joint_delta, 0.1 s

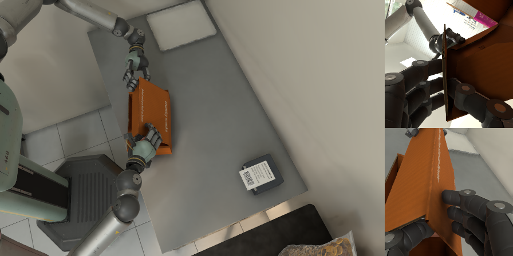R joints 19 25 -33 113 -55 -18 102, 483 81 939, 26 87 -42, 89 -5 45, 2, tips 0 -15 144, 23 0 141, 0 5 145, -23 8 147. L joints 43 71 -82 85 -2 78 -18, 450 266 950, 0 -100 6, 92 -3 -38, 0, tips 0 4 142, 23 -13 146, 0 -11 145, -23 -8 145. Torso joints 747. Base. Camera 593 -325 1929, 4 37 -93, 99 -11 0

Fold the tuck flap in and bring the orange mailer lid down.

R497514475523508470424498t500525487i500485491m500490495r500480489 L493497466493545512407500t500476484i500524488m500514494r500509496 B500500500
